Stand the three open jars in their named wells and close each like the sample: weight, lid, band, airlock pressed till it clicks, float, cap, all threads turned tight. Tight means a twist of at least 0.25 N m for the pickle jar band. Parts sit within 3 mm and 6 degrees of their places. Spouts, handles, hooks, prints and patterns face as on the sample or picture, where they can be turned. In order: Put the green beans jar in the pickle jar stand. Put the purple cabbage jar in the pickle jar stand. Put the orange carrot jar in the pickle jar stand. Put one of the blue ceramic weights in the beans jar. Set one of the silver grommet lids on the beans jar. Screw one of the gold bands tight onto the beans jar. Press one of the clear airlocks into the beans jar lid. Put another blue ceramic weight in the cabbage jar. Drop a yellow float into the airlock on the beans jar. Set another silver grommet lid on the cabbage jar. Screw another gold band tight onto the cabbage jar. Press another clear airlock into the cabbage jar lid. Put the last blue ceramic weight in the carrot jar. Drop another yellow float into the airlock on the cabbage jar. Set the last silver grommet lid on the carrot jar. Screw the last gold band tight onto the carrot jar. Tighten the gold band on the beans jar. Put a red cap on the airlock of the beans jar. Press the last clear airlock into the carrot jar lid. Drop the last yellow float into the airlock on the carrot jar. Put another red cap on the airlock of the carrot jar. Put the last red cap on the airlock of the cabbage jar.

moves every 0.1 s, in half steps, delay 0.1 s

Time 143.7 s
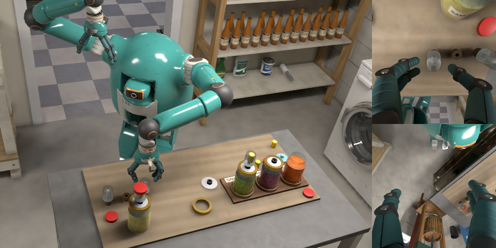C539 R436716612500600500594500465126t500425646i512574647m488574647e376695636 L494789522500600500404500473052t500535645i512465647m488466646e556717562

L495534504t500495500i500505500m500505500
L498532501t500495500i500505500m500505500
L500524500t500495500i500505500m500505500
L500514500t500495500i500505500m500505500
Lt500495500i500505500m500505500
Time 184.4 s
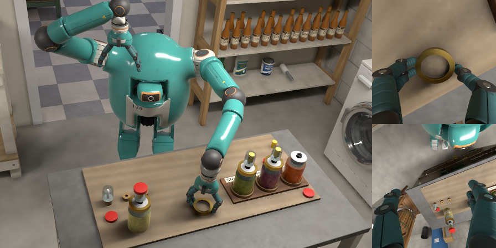C539 R461716597500600500600500501126t500425646i512574647m488574647e397695597 L549809511500600500593500462070t500547645i512460647m488460647e573734581

L500492500t500468494i500523496m500522496
L499482502500498500500t500465492i500526495m500526495
L494472516500492500500t500465491i500528494m500528494
L491462534500484500500t500465491
L493450554500476500500e542438530
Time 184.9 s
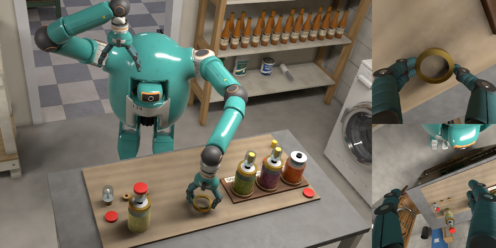C539 R461716596500600500600500501126t500425646i512574647m488574647e397695597 L548804514500600499595500468065t500543645i512461646m488461646e576729583

L499438569500470500500
L513430575500466500500
L527432580502466499500
L541432578502466499500
L550434573502466501500
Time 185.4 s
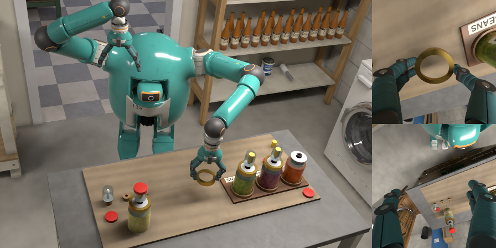C539 R461716596500600500600500501126t500425646i512574647m488574647e396695597 L553786534501600499600499497065t500543645i512461646m488461646e592711597

L560436570502466501500
L567440566502466499500
L574444562502466499500
L577446559502466499500
L583450555502466499500
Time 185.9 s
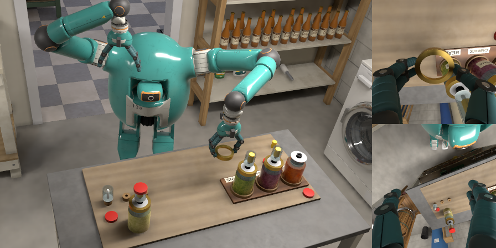C539 R461716597500600500600500501126t500425646i512574647m488574647e396695597 L569771550500600499597500526065t500543645i512461646m488461646e605706613

L588454552500466500500
L592458546500466500500
L596462543502466499500
L598468538502466499500
L601472531502466499500
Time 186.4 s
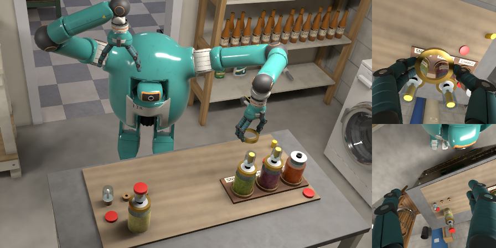C539 R461716597500600500600500501126t500425646i512574647m488574647e396695597 L594760563500600500583500555065t500543645i512461646m488461646e617708632

L605478524500466500500
L607486519500466500500
L609498508502466499500
L609508495502466499500e498498499
L602524479499466498500
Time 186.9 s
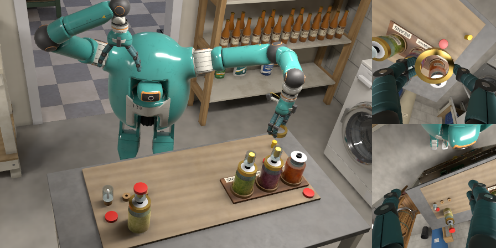C539 R461716597500600500600500501126t500425646i512574647m488574647e396695597 L625756567500600501559500581065t500543645i512461646m488461646e621712641

L592536465499466498500
L571546459501466498500
L548544457499468498500
L527536463499472498500
L516524475499480498500
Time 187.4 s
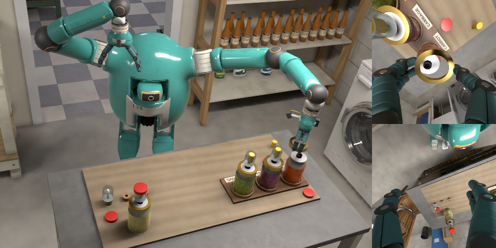C539 R461716596500600500600500501126t500425646i512574647m488574647e396695597 L642767558500600501533499595065t500543645i512461646m488461646e618713628

L508512485498490499500
hold
hold
L498500501500500500500
hold
L499506496
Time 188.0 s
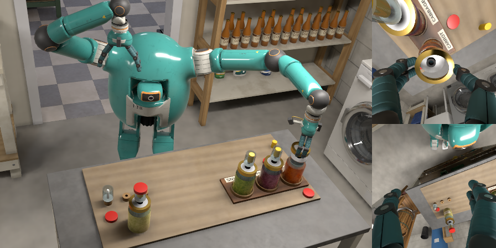C539 R461716597500600500600500501126t500425646i512574647m488574647e396695597 L643768556501600500528500596065t500543645i512461646m488461646e617713626

L500510492
L501516489
L502520491
L501520496
L499518498
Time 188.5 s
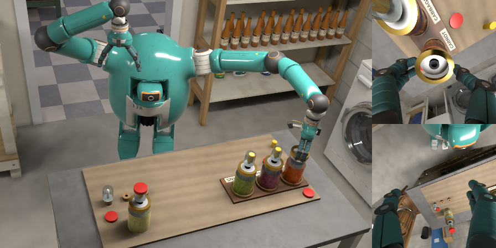C539 R461716596500600500600500501126t500425646i512574647m488574647e396695597 L643772554501600500528500596065t500543645i512461646m488461646e617714624

L500518500
L500518500
L500514500
L500508500500504500500
L500502500500522500500
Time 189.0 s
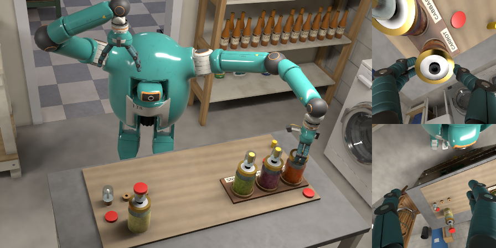C539 R461716597500600500600500501126t500425646i512574647m488574647e396695597 L643776554500600500529500596065t500543645i512461646m488461646e617716625

L500502500500544500500
L500504500500572500500
L500504500500596500500
L500504500499606498500e498500501
L500504500499608498500
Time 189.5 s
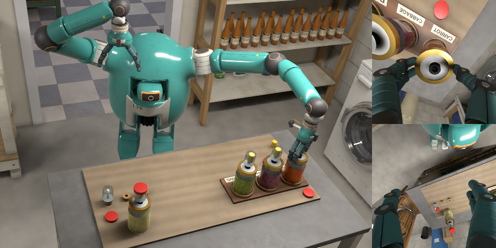C539 R461716597500600500600500501126t500425646i512574647m488574647e396695597 L643776554500600500577500563065t500543645i512461646m488461646e618716625

L500504500500608500500
L502504499500608500500
L500504500499608498500
L500504500499608498500
L502504499500608500500
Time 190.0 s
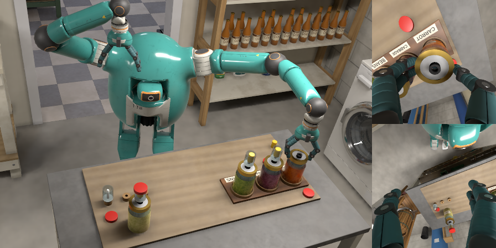C539 R460716597500600500600500501126t500425646i512574647m488574647e396695597 L643776555500600499596499471065t500543645i512461646m488461646e618717626

L501504498500608500500e499498498
L499502498498608499500
L499502498498608499500
L502504499499608498500
L501502498499606498500
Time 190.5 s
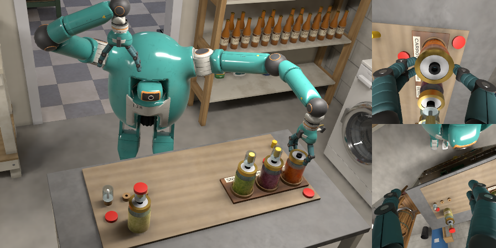C539 R461716597500600500600500501126t500425646i512574647m488574647e396695598 L643777555499600500528500404065t500543645i512461646m488460646e618718626

L499502498498606501500
L499504498498608501500
L499502498498608501500
L499502498498606501500e500498500
L499502498498606501500
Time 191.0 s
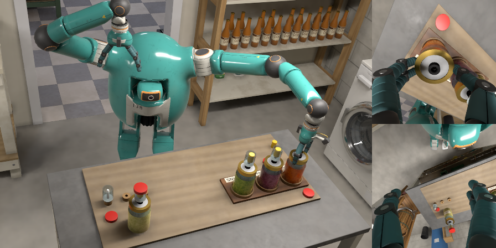C539 R461716597500600500600500501126t500425646i512574647m488574647e396695598 L644777555499600501436500423065t500543645i512461646m488460646e618719625

L499502498496608501500
L500502500496608501500
L500502500498608501500
L499504498501606502500
L499504498501606502500e499500496
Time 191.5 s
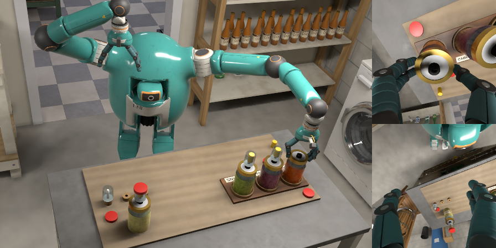C539 R461716597500600500600500501126t500425646i512574647m488574647e396695598 L644777554501600500401501511065t500543645i512461646m488460646e619720625

L500502500499606502500
L500502500499604502500
L500502500501590502500
L500502500500568500500
L500502500500538500500
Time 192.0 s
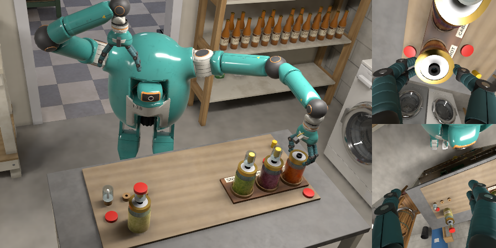C539 R461716597500600500600500501126t500425646i512574647m488574647e396695597 L644777554500600500446500584065t500543645i512461646m488461646e619720625

hold
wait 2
Lt500482497i500514498m500515498
L500500500t500501500i500500501m500501500
L500500500502494501500t500501500i500499500m500499500
L500500500502486501500t500502500i500497500m500497500
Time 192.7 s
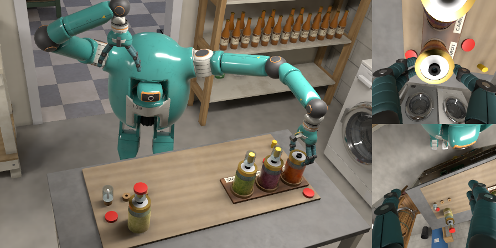C539 R461716597500600500600500501126t500425646i512574647m488574647e396695597 L644777554500600500455500590067t500544645i512461647m488460646e619721625

L500500500500470500500t500503500i500497500m500497500
L500500500500450500500t500507500i500491500m500491500
L500500500500422500500i500491500e499492496
L500500500502398499500t500503500
L499498498501388502500
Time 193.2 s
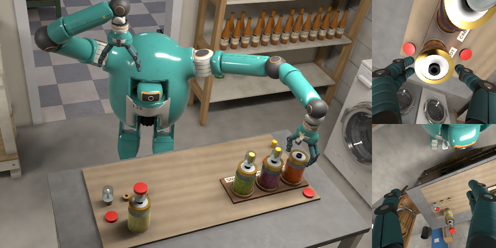C539 R461716597500600500600500501126t500425646i512574647m488574647e396695597 L644777554500600501425500566082t500551645i512452647m488452647e619720625

L502502499501386502500
L502502501500386500500
L502500501502386499500
L500500500502386499500e498492499
L500500500500386500500
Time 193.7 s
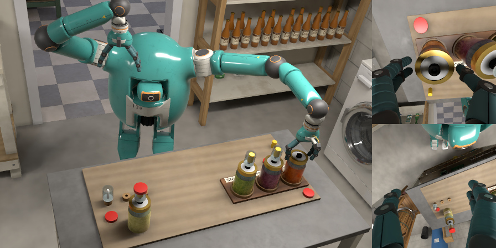C539 R461716597500600500600500501126t500425646i512574647m488574647e396695597 L644777554499600500405500469085t500552645i512450647m488450646e619720625

L500498500500388500500
L501500502501388502500
L500502500501386502500
L501502502502386499500
L499500502502386499500e501492502
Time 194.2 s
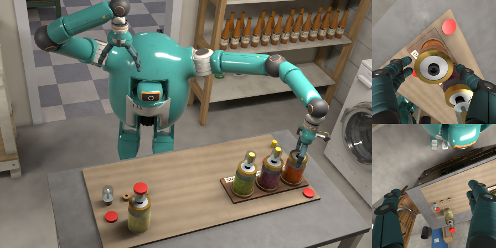C539 R461716597500600500600500501126t500425646i512574647m488574647e396695598 L644777554499600499479499402085t500552645i512450647m488450646e618719625

L498500501500388500500
L500498500500394500500
L500502500502408501500
L499500498500442500500
L500500500500478500500
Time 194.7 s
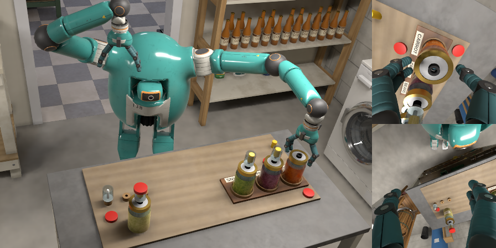C539 R461717597500600500600500501126t500425646i512574647m488574647e396695598 L644777555500600499569500428085t500552645i512450647m488450646e618718625

hold
L500500500
Lt500493500i500504500m500505500
Lt500485500i500512500m500513500
L500502500
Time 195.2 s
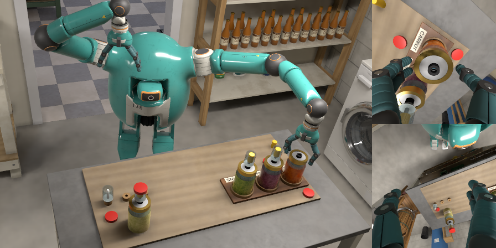C539 R461716597500600500600500501126t500425646i512574647m488574647e396695598 L644777555500600499576500435083t500550645i512450647m488450646e618718625

Lt500492500i500512500m500512500
L500502500500504500500t500501500i500502500m500504500
L500502500500520500500t500486499i500511499m500514499
L502502499500542500500t500472494i500520496m500522496
L502502499500568500500t500469493i500523496m500525496
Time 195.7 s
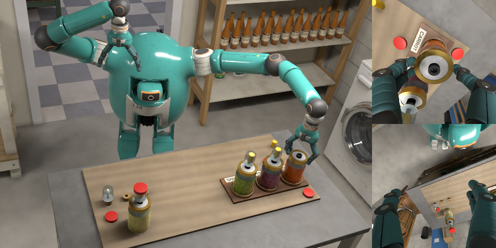C539 R460716597500600500600500501126t500425646i512574647m488574647e396695598 L644777555500600499569500428067t500543646i512459647m488459647e618718625

L501502498500588500500t500466491i500527495m500530494e499498498
L501502498500598500500t500466491
L501502498498600499500
L501502498498600501500i500527494
L501502498498600501500
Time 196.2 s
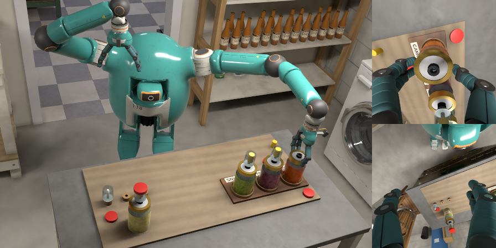C539 R460716597500600500600500501126t500425646i512574647m488574647e396695597 L644778554500600500502500400065t500541645i512460647m488459646e618719625

L499502498498600501500
L499502498498600499500
L501506498498600499500e501498498
L501510498498596501500
L499512498498584501500
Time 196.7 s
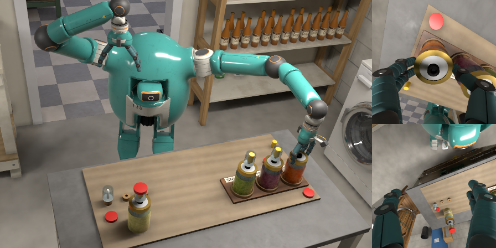C539 R461716597500600500600500501126t500425646i512574647m488574647e396695597 L644778554500600500422500438065t500542645i512460646m488459646e618719624

L501516498498568501500
L501520498501552502500
L501522498501538502500
L501522498501532502500
L501522498500530500500
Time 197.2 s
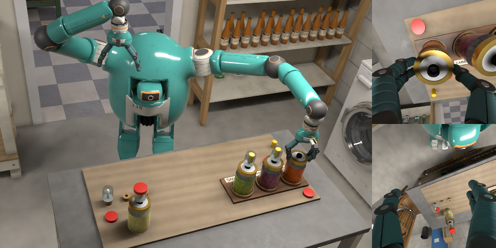C539 R460717597500600500600500501126t500425646i512574647m488574647e396695597 L643778554500600500400500493065t500542645i512460646m488459646e618720624

L501522498500530500500
L501520498501530502500
L501520498502532501500
L501520498502532501500
L499520498501532502500
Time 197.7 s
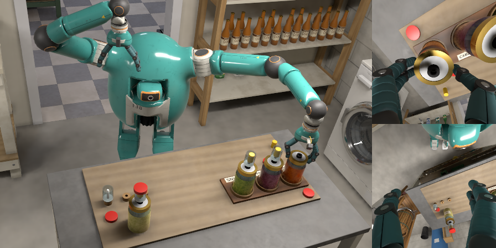C539 R460717597500600500600500501126t500425646i512574647m488574647e396695597 L643778554500600500402500521065t500542645i512460646m488459646e619721624

R503500497 L501504498500494500500
hold
hold
hold
hold
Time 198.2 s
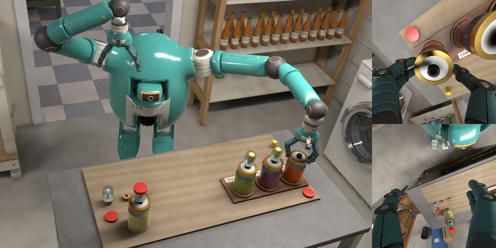C539 R460717597500600500600500501126t500425646i512574647m488574647e396695597 L643778554501600500402500521065t500542645i512461646m488460646e619721625

R501502498500478500500e497496505
R501502498500454500500e496494507
R501500498500432500500e497496505
R501500498501416502500e498500501
R502500499501410502500e504498499 L503504497
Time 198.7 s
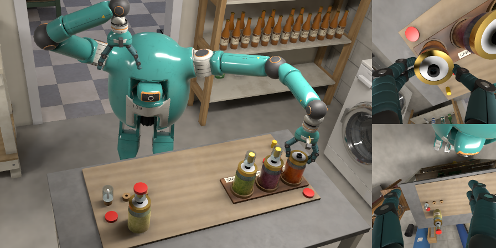C539 R460717597500600500595500531126t500425646i512574647m488574647e396694598 L643778554500600500402500522065t500542645i512460646m488460646e619721625

R502502499500412500500e502500499
R501502498500430500500e500500500
R499502498500454500500
R502498499500476500500
hold
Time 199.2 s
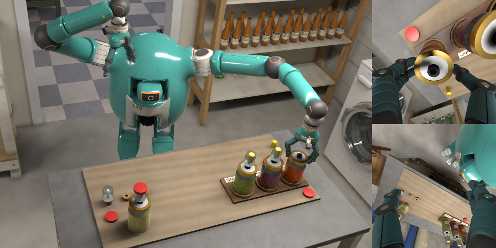C539 R460716597500600499555501584126t500425646i512574647m488574647e396694598 L644778554500600500402500522065t500542645i512460646m488460646e619720625

hold
hold
hold
R501502498e497496505
R503502497
hold
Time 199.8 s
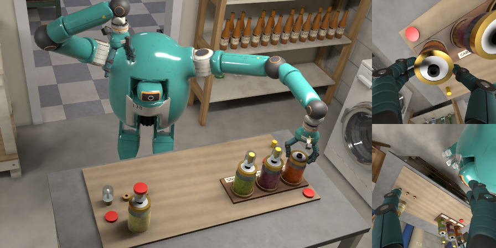C539 R461717597500600500552501585126t500425646i512574647m488574647e396694598 L644778554500600500402500522065t500542645i512460646m488460646e619720624

R501500498
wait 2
L501504498500506500500
L501504498500512500500
L499504498500516500500
L499504498500516500500
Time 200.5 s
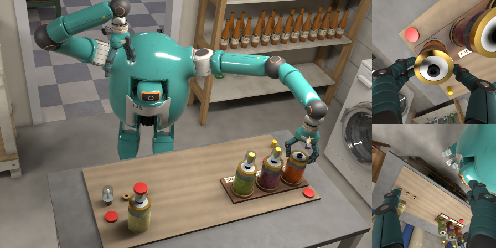C539 R461717596500600500552501586126t500425646i512574647m488574647e396694598 L644778554500600500403500526065t500542645i512460646m488460646e619721624

L499504498500510500500
hold
hold
L501502498t500482497i500514498m500515498
L501500498t500501500i500500501m500501500
L499494496t500501500i500498500m500499500
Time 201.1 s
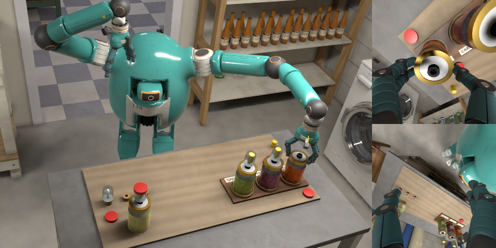C539 R461717596500600500552501585126t500425646i512574647m488574647e396694598 L644778554501600501406500533065t500542645i512460646m488459646e619721625

L498484499t500502500i500497500m500497500
L496468501t500502500i500496500m500496500
L490454507t500507500i500492500m500492500
L469448515t500506500
L448444521
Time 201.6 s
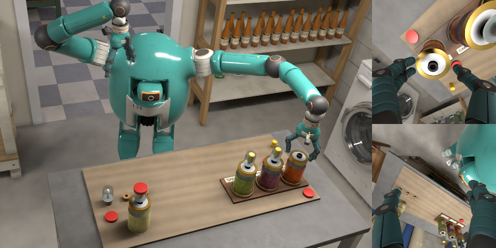C539 R461717596499600500552501585126t500425646i512574647m488574647e396694598 L643772554501600500406500533075t500547645i512455647m488454646e618719625

L435438521500498500500
L427434515
L423434506i500499500
L422438498
L419444486501498502500
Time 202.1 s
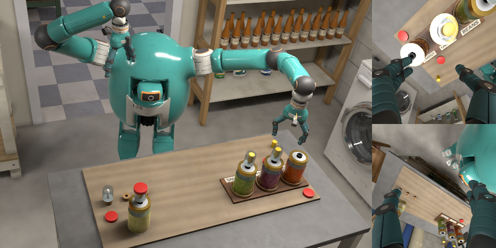C539 R461717596499600500552501585126t500425646i512574647m488574647e396694598 L623753558501600500405501532084t500551645i512451647m488450646e619713631

L414454477e477476469
L415476464
L418500453500498500500
L428530444
L442554442
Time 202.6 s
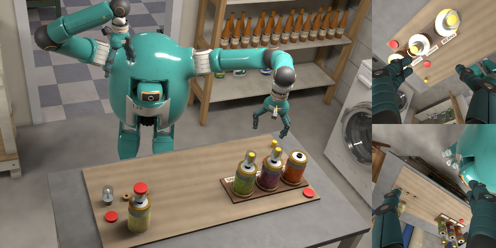C539 R461717596499600500552501585126t500425646i512574647m488574647e396694598 L603746551500600500405501531084t500551645i512450647m488450646e613709622

L457570446501498502500
L467578451
L478574461500498500500
L485562469
L491546478
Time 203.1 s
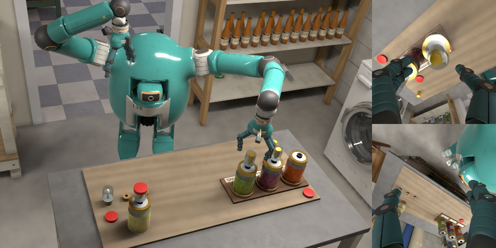C539 R461717596499600500552501585126t500425646i512574647m488574647e396694598 L592764538500600501404500529084t500551645i512450647m488450646e608714610

L496532485498498501500
L498516492
L499506498
hold
hold
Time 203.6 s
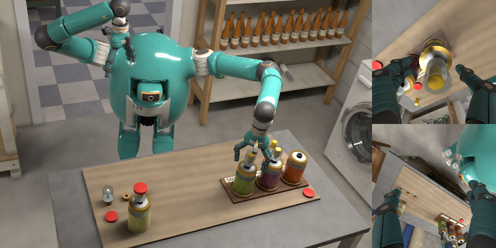C539 R461717596499600500552501585126t500425646i512574647m488574647e396694598 L590771534500600500404500528084t500551645i512450647m488450646e606717607

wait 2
L496512499t500491500i500509500m500509500e498496499
L491522498t500487500i500512500m500513500
L491528498i500512500m500512500
L498528501i500505500m500506500
L500520500t500501500i500501500m500505500
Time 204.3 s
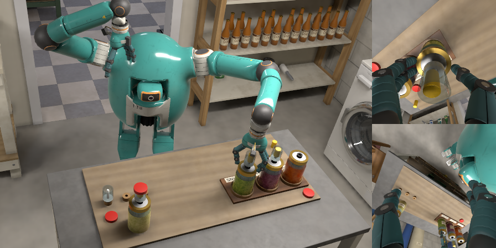C539 R461717596500600500552500585126t500425646i512574647m488574647e396694598 L589775534500600500404500528063t500540645i512461646m488460646e606717607

L500520500t500495500i500505500
hold
Li500505500
hold
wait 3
L501516502502498501500
